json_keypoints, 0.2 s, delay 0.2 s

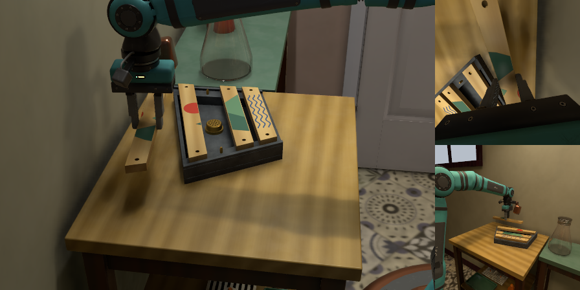R 666 225 104, 0 0 -100, 89 46 0, 35. Camera 23 991 679, 45 -71 -54, -85 -52 -2
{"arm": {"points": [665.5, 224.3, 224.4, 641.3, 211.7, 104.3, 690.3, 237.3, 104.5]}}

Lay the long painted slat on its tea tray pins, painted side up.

{"arm": {"points": [634.4, 113.5, 225.4, 626.9, 107.6, 105.4, 643.3, 119.0, 105.4]}}
